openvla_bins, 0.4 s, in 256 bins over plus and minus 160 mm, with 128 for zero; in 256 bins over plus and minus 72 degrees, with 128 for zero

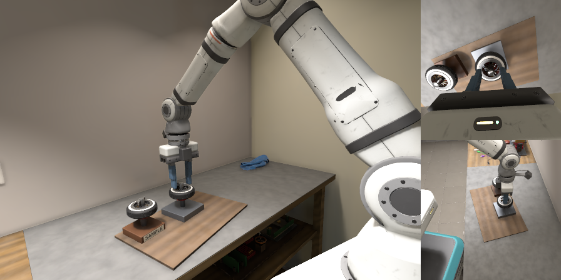R -90 130 713, 4 98 17, 78 -14 61, 42. Camera 362, -4 -98 -18

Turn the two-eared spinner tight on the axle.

128 128 127 128 128 128 27
